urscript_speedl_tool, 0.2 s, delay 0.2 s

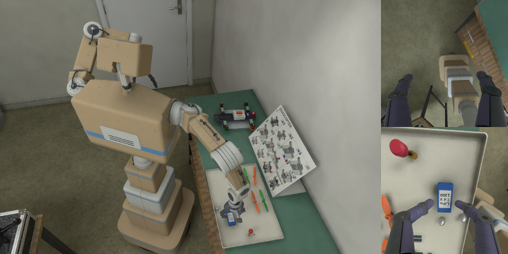R 185 1245 509, 0 100 0, -99 0 -16, 42, tips 0 -30 146, 0 29 146. L -295 1014 1251, 0 100 0, 94 0 -33, 126, tips 0 75 146, 0 -74 147. Base. Camera 1293, -1 75 66, 100 1 0

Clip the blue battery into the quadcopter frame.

speedl(in_tool([0.002, 0.005, 0.038, 0.00, 0.00, 0.00]), a=5) # right
rq_move(171) # right
set_thumb([0.000, 0.000, 0.000]) # right
set_index([0.000, 0.000, 0.000]) # right
speedl(in_tool([0.000, 0.000, 0.000, 0.00, 0.00, 0.00]), a=5) # left
rq_move(0) # left
set_thumb([0.000, 0.000, 0.000]) # left
set_index([0.000, 0.000, 0.000]) # left
set_base([0.000, 0.000, 0.00])
